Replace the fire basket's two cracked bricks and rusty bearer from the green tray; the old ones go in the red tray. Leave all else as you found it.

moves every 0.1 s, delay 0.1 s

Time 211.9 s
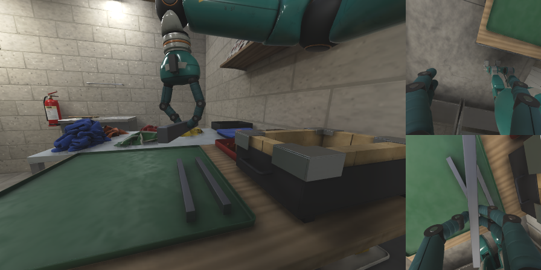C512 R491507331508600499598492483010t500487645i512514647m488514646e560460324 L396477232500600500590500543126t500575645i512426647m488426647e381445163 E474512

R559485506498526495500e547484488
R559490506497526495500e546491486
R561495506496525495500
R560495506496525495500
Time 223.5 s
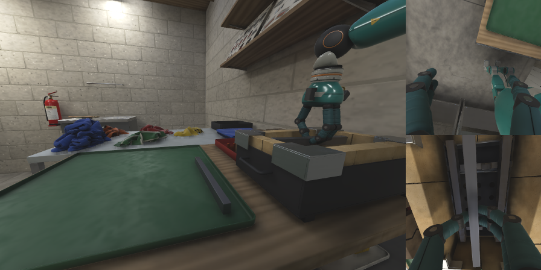C512 R576523345497600506525507403010t500486645i512514646m488514646e623448284 L396477232500600500590500543126t500575645i512426647m488426647e380445163 E474512

hold
hold
hold
R501505499501500498500
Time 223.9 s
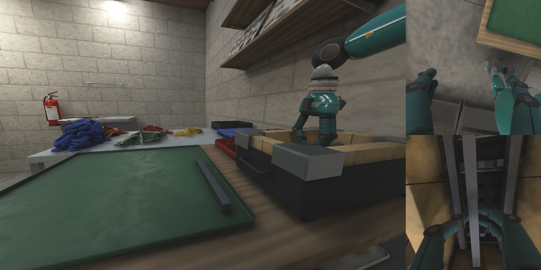C512 R575527346497600507525507403010t500486645i512514646m488514646e623449286 L396477232500600500590500543126t500575645i512426647m488426647e380445163 E474512

R503512499501500497500
R502512499
R500509500
R500507500
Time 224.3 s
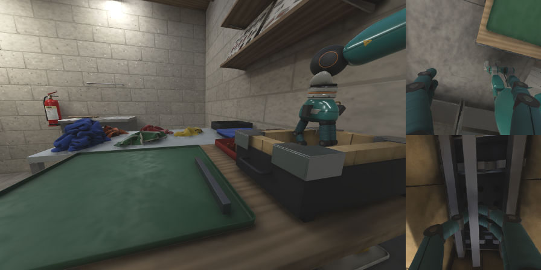C512 R576532346500600508525508403010t500486645i512514646m488514646e622450287 L396477232500600500590500543126t500575645i512426647m488426647e380445163 E474512

R500506499
R500503499
hold
hold
